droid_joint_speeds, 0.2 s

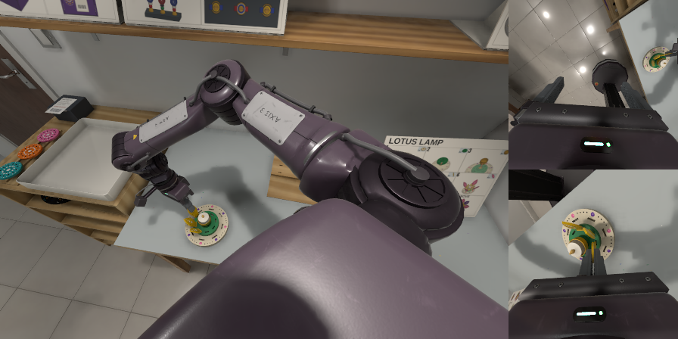R joints 90 10 -122 68 -75 25 43, 468 -104 99, -33 -9 -94, 91 22 -34, 3. L joints -19 137 34 113 -76 43 141, 428 280 422, 0 0 -100, 0 -100 0, 110. Torso joints 814. Base. Head -45 54. Camera 109 -50 716, 42 -42 -81, -71 -71 0

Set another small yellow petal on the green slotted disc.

[-0.02, 0.00, 0.01, 0.02, 0.02, -0.03, 0.03, 1.00, 0.00, 0.00, -0.01, -0.01, 0.00, 0.00, -0.01, 0.00, 0.000, 0.000, 0.000, 0.00, 0.00, 0.00]
